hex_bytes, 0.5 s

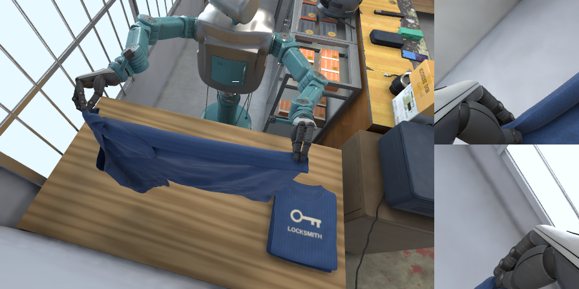R -346 511 396, -3 18 -98, -99 -17 0, 0, tips 11 39 125, 21 46 124, 1 51 125. L 229 511 255, -23 18 -96, 5 98 17, 2, tips 17 -35 125, 22 -52 126, 7 -51 126. Base. Camera 1045, 4 87 49, 100 -4 0

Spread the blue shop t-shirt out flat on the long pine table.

800800800800800800FFF800800800800800800800800800800800800800800800FFF8008008008008008008008008008857EF800
